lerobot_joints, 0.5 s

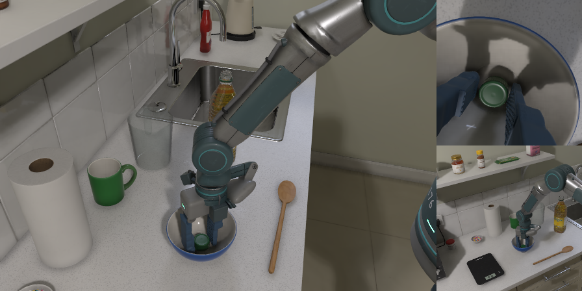R joints -14 62 83 0 35 -117, 638 155 931, 0 0 -100, -75 -66 1, 41. Torso joints 387. Camera 517 678 1573, 17 -79 -59, -97 -24 4
{"j1.pos": -14.4, "j2.pos": 62.2, "j3.pos": 82.8, "j4.pos": -0.3, "j5.pos": 35.0, "j6.pos": -116.6, "grip.pos": 45, "t1.pos": 386.9}

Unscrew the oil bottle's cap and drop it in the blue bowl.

{"j1.pos": -14.3, "j2.pos": 53.9, "j3.pos": 86.2, "j4.pos": -0.3, "j5.pos": 39.9, "j6.pos": -116.6, "grip.pos": 45, "t1.pos": 387.0}
